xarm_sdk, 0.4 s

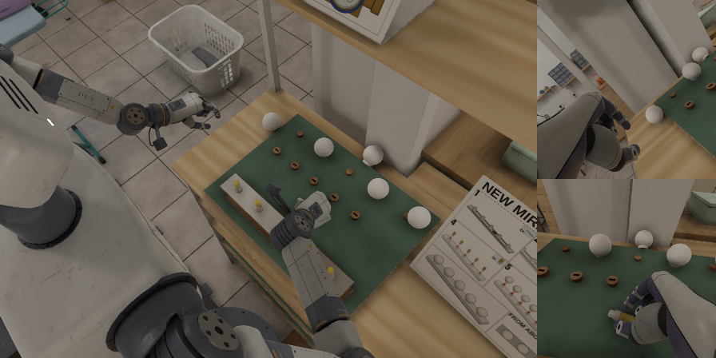R 469 22 30, 9 51 -85, 98 -18 0, 3, tips 16 33 125, 17 58 125, 6 44 72, -10 40 64, -21 39 57. L 437 351 136, 46 -10 -88, -87 18 -47, 14, tips 15 -27 124, 15 -68 125, 6 -44 74, -10 -40 66, -21 -39 59. Base. Camera 135 -373 1022, 27 45 -85, 74 -67 -12
right.set_servo_cartesian([468.9, 21.8, 29.8, -179.9, -31.3, 79.3])
right.set_gripper_position(27)
right.move_thumb(15.9, 32.7, 124.8)
right.move_index(16.5, 57.6, 124.9)
right.move_middle(6.3, 43.8, 72.4)
right.move_ring(-9.5, 40.1, 63.9)
right.move_little(-21.1, 39.0, 57.5)
left.set_servo_cartesian([437.2, 351.1, 135.7, -152.1, -0.1, -101.5])
left.set_gripper_position(120)
left.move_thumb(15.3, -27.1, 124.4)
left.move_index(15.4, -67.5, 125.2)
left.move_middle(6.2, -43.8, 73.6)
left.move_ring(-9.8, -40.1, 65.6)
left.move_little(-21.4, -38.7, 59.5)
base.move(0.0, 0.0, 0.0)

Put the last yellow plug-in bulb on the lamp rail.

right.set_servo_cartesian([469.9, 20.7, 49.2, -179.9, -31.2, 79.2])
right.set_gripper_position(0)
right.move_thumb(16.5, 45.4, 121.1)
right.move_index(17.9, 48.1, 121.4)
right.move_middle(6.3, 43.8, 68.6)
right.move_ring(-9.5, 40.0, 59.6)
right.move_little(-20.1, 40.0, 54.7)
left.set_servo_cartesian([437.7, 351.3, 135.6, -152.1, -0.1, -101.5])
left.set_gripper_position(122)
left.move_thumb(15.4, -27.2, 124.4)
left.move_index(15.4, -67.2, 125.2)
left.move_middle(6.2, -44.0, 73.9)
left.move_ring(-9.8, -40.8, 64.9)
left.move_little(-21.0, -38.7, 59.0)
base.move(0.0, 0.1, 0.0)
